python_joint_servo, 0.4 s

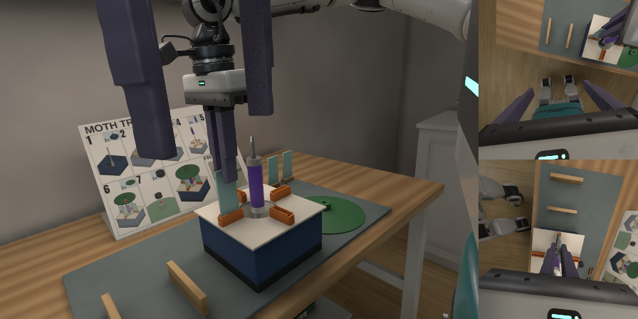R joints 123 45 -116 105 -68 83 -17, 441 -219 196, 0 1 -100, 94 -34 0, 14. L joints 124 8 -82 96 -55 97 -86, 303 -35 328, 0 0 -100, 0 -100 0, 128. Torso joints 338. Camera 169 149 364, 52 -80 -30, -85 -52 -10
right.servo_j([2.155, 0.792, -2.027, 1.838, -1.186, 1.448, -0.290])
right.gripper.move(0.014)
left.servo_j([2.160, 0.131, -1.427, 1.682, -0.960, 1.699, -1.504])
left.gripper.move(0.128)
torso.move(0.338)

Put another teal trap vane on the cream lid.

right.servo_j([2.202, 0.832, -2.025, 1.685, -1.163, 1.557, -0.464])
right.gripper.move(0.024)
left.servo_j([2.159, 0.129, -1.428, 1.680, -0.961, 1.698, -1.505])
